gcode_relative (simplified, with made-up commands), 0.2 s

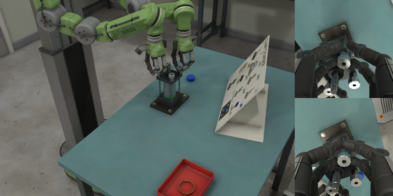R 533 -44 187, 0 0 -100, -92 39 0, 0, tips 19 -7 142, 18 3 140, -18 18 146, -18 -18 146. L 610 51 188, 0 0 -100, 92 -40 0, 7, tips 18 12 146, 18 -12 146, -18 -19 147, -18 19 147. Base. Camera 1224 -984 935, -49 62 -61, 81 59 -5

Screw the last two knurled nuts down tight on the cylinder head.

T1 G91 G1 X-3.3 Y1.6 Z0.1 A0.0 B0.1 C-10.0 S0.0
T1 M100 (thumb) -0.7 7.2 -5.3
T1 M100 (index) 0.0 -8.5 -7.7
T1 M100 (middle) 0.0 -10.7 -11.6
T1 M100 (ring) 0.0 10.0 -11.1
T2 G91 G1 X2.1 Y-1.5 Z0.2 A-0.2 B0.3 C-9.9 S0.0
T2 M100 (thumb) 0.0 -18.3 -10.7
T2 M100 (index) 0.0 25.0 -17.7
T2 M100 (middle) 0.0 24.9 -17.7
T2 M100 (ring) 0.0 -26.1 -17.8
